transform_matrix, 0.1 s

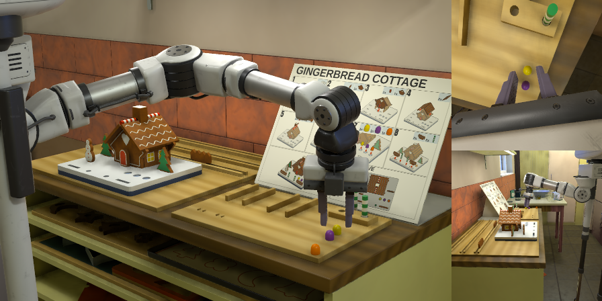R 544 -523 893, 22 9 -97, 34 -94 0, 34. Base. Camera -602 -1051 1360, 80 54 -26, 55 -83 -2
matrix: 0.912 0.343 0.224 0.544 0.332 -0.939 0.085 -0.523 0.240 -0.003 -0.971 0.893; gripper: 0.034
base: 0.000 0.000 0.000

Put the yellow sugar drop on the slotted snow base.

matrix: 0.912 0.343 0.226 0.548 0.333 -0.939 0.084 -0.523 0.241 -0.001 -0.971 0.880
